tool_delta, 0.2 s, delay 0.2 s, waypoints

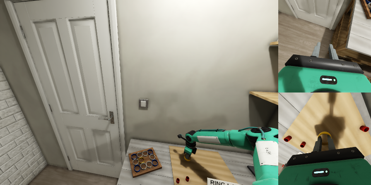R 389 763 557, 1 100 0, 66 0 75, 20. L -329 742 176, -1 73 68, 100 1 1, 30. Base. Camera 1605, 0 35 94, 100 0 0

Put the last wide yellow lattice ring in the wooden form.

R544466499501501491504 L500499500 B500500500
